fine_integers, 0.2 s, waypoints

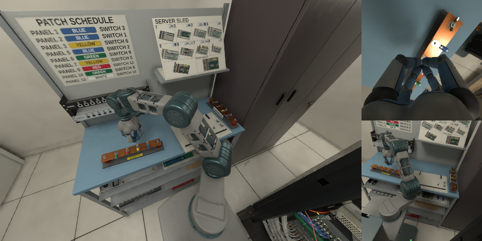R 506 230 118, 0 0 -100, -96 28 0, 8, tips 0 -13 157, 13 0 158, 0 14 157, -13 0 158. Base. Camera 16 134 676, 67 -25 -70, -35 -94 0
50644,22969,11805,18791,-25153,-27,785,0,-1313,15725,1348,0,15755,0,1371,15702,-1312,0,15755,0,0,0

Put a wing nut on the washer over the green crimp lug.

49592,33527,11666,26808,-16416,-67,0,0,-992,15527,692,0,15405,0,851,15441,-669,0,15399,-2,0,6
